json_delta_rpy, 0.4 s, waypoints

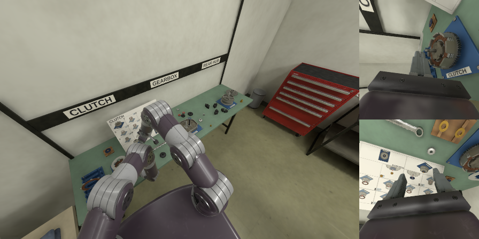R 583 -48 170, 44 11 -89, -60 78 -20, 69. L 477 126 124, 74 64 -21, -17 -13 -98, 2. Base. Camera 15 -38 894, 61 -32 -72, -47 -88 0

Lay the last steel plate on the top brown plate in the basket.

{"right": {"position": {"x": -0.1, "y": -0.2, "z": 0.1}}, "left": {"position": {"x": 0.5, "y": -0.8, "z": -16.4}, "rotation": {"roll": 0.2, "pitch": -0.5, "yaw": 0.5}, "grip": 0.00}, "base": {"forward": 0.1, "left": 0.1, "turn_left": 0.0}}
